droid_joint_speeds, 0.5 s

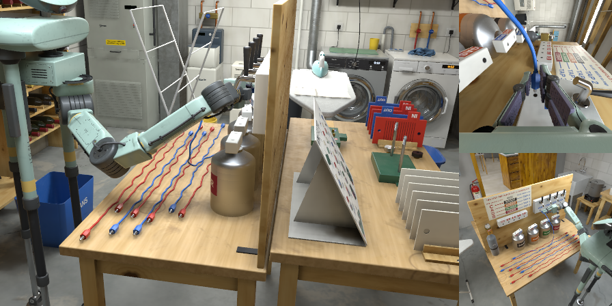R joints 51 77 -48 77 132 -75 37, 824 4 1135, 21 97 -13, -1 13 99, 15. Torso joints 614. Base. Camera 994 -1383 1458, -15 92 -36, 98 17 3

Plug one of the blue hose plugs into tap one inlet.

[-0.07, 0.02, 0.02, -0.13, -0.01, -0.03, -0.08, 1.00, 0.000, 0.000, 0.000, 0.000]
